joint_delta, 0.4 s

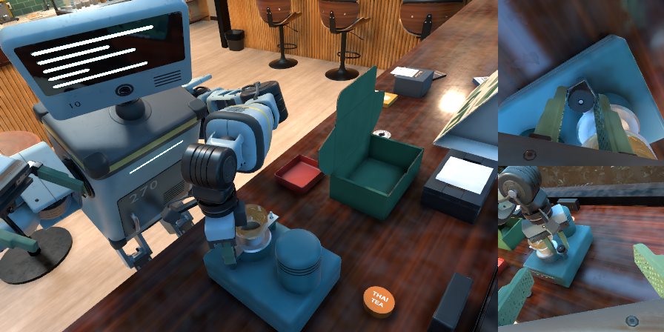R joints 74 84 14 138 -72 75 34, 344 -283 322, 77 48 -42, 51 -86 -7, 110. L joints 134 -4 -89 67 -73 97 -63, 494 -80 135, 0 -1 -100, -71 71 -1, 31. Torso joints 424. Base. Camera 846 -325 650, -58 55 -60, 74 66 -12

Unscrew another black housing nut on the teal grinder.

R500499500500500501500500 L508500488501510492683489 B500500500
